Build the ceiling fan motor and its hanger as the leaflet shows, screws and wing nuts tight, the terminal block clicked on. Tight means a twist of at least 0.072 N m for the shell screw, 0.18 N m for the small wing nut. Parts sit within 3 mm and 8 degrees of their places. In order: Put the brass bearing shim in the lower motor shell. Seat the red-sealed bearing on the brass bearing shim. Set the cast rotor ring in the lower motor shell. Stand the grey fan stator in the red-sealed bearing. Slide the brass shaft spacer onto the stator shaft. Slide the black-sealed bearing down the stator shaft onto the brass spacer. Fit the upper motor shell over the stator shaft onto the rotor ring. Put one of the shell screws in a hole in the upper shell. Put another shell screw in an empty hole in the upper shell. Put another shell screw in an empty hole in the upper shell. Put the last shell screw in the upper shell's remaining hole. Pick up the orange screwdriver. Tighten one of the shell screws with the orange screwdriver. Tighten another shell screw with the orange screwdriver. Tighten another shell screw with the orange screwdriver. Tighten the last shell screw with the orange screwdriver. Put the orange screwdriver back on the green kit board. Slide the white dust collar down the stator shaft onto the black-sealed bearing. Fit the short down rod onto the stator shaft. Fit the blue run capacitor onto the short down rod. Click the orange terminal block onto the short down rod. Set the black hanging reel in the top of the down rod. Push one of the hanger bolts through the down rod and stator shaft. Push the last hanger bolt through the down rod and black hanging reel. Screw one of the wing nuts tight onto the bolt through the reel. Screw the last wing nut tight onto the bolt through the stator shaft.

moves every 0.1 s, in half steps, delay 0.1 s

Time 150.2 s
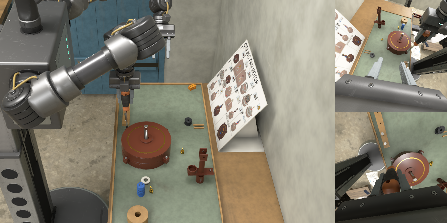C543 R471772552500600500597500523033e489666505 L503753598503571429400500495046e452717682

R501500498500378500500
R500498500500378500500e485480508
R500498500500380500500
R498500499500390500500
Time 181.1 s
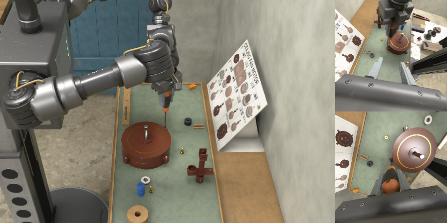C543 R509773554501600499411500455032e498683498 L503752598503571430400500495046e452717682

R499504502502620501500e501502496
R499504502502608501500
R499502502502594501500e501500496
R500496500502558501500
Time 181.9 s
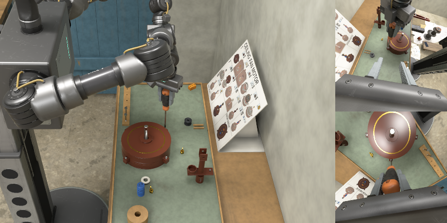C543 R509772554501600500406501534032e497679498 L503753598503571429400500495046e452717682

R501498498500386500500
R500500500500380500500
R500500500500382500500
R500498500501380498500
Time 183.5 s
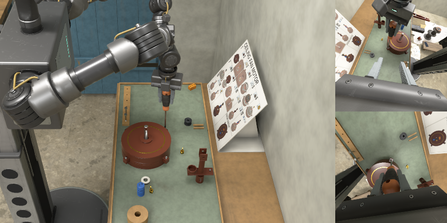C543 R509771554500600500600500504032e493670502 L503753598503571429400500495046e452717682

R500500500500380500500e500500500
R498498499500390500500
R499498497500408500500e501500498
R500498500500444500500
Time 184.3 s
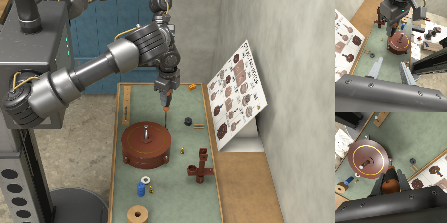C543 R509771554500600499551500586032e492670502 L503753598503571430400500495046e452717682

R500506500
R501512498500506500500
R500510500500538500500
R502504501501574498500
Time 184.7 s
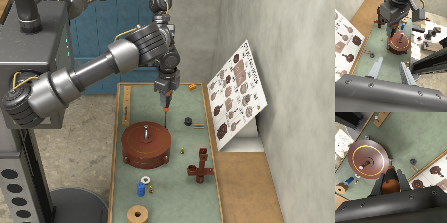C543 R509773554500600499554501584032e493672502 L503753598503571430400500495046e452717682

R502502501500602500500
R503502499502616501500
R500502500501622498500
R500502500501624498500
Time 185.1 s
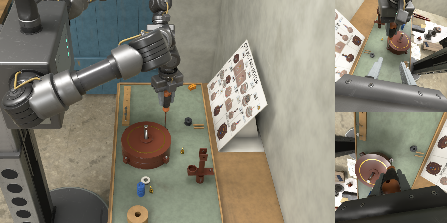C543 R509773554499600499597501524032e496678499 L503753598503571429400500495046e452717682

R500502500500622500500
R501502498500624500500
R500502500500622500500e506518494
R500502500500622500500e501500496
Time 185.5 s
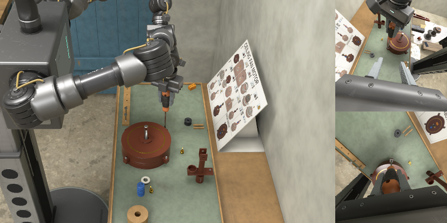C543 R509773554500600500579500439032e498683497 L503753598503571429400500495046e452717682

R500502500500622500500e501500498
R498502499500620500500e501500498
R500502500500622500500e501504496
R500502500502620501500e501500498
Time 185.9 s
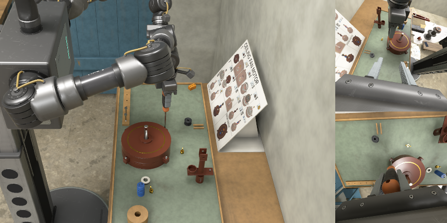C543 R509773554500600500502500400032e498683497 L503753598503571429400500495046e452717682

R500504500502622501500e501500498
R499504502502622501500e501500496
R499504502500622500500e500502500
R499504502500622500500e502508501
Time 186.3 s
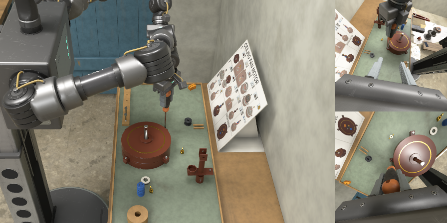C543 R509773553500600500423500436032e498683497 L503752598503571430400500495046e452717682

R499504502502622501500e501500496
R500504500502620501500e502502494
R499504502503610499500e501502496
R499502502503594499500
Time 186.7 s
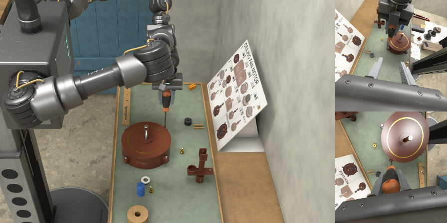C543 R509773553500600499402501518032e498683498 L503753598503571430400500495046e452717682

R501496503502558501500
R501490503502514501500
R501490503502464501500e496480499
R501494498503426499500e494474500
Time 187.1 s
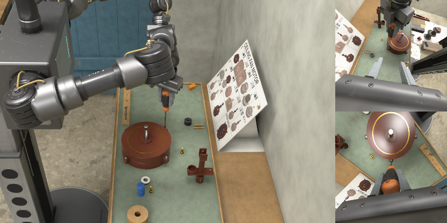C543 R510772554500600500411500546032e498682497 L503753598503571429400500495046e452717682

R499496497500400500500
R498498499500384500500
R500500500500380500500
R500500500500380500500
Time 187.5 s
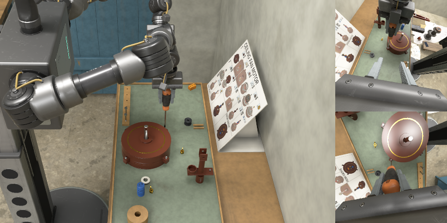C543 R509772554500600500404500473032e496677498 L503753598503571430400500495046e452717682

R500498500500378500500
R498498499501380498500
R498498499501378498500
R500500500500378500500
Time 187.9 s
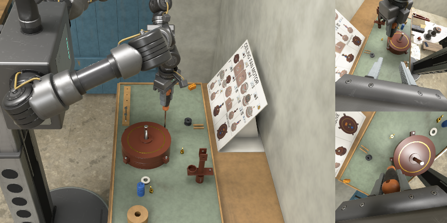C543 R509772554500600500460500408032e494672500 L503753598503571429400500495046e452717682

R500500500500378500500e493488508
R500500500500380500500e500498500
R501498498500378500500e503504499
R501498498500376500500e500500500
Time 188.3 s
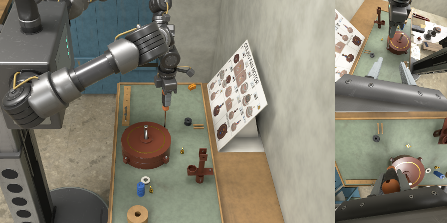C543 R509772554500600500547500412032e493671502 L503753598503571429400500495046e452717682

R498498499500378500500e497496501
R498500499500380500500e499500502
R500500500500378500500e500502500
R500498500499380502500e499500502
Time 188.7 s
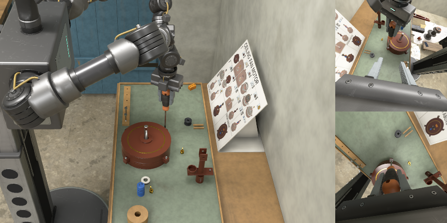C543 R509772554500600500598500481032e493670502 L503753598503571429400500495046e452717682

R501498498499378502500e500500500
R501500498500380500500e500498500
R500500500502390501500e501500496
R498498499500408500500e500500500
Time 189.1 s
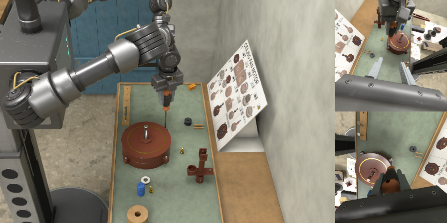C543 R509772554500600499577500564032e493670502 L503753598503571429400500495046e452717682

R498500499500446500500
R500500500500480500500
R500498500500496500500
hold
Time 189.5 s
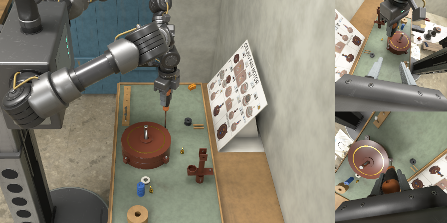C543 R509772554500600499551500586032e492670502 L503753598503571429400500495046e452717682

hold
hold
R501506498
R501512498500506500500
R500510500500538500500
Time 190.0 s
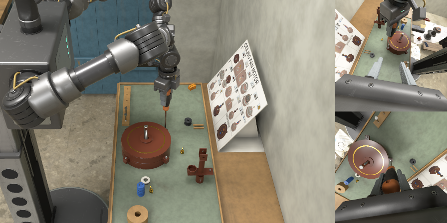C543 R509772554500600499551500586032e493671502 L503753598503571429400500495046e452717682

R500504500501574498500
R500502500501600498500
R502502501500614500500
R502502501500620500500
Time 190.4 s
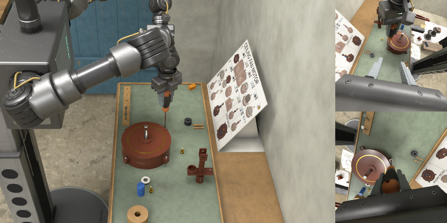C543 R509773554500600499589501545032e495676500 L503753598503571429400500495046e452717682

R500502500500622500500
R501502498501620498500
R501502498501620498500
R500502500500622500500e504512493
